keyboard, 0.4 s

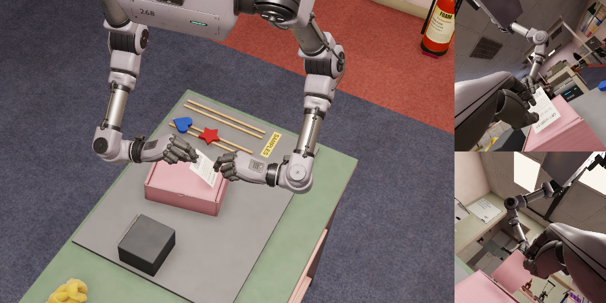R -17 1428 1138, 89 39 -23, 40 -92 0, 0, tips 16 41 123, 21 53 125, 5 51 125, -12 43 55, -28 40 51. L 68 1449 1116, -71 68 18, 66 73 -17, 14, tips 15 -32 125, 22 -61 125, 5 -61 125, -11 -40 66, -27 -37 59. Base. Camera 1595, 4 77 63, 100 -6 0

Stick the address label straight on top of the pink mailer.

R> a25 f25 w7 i2 e1 j6 L> a12 w3
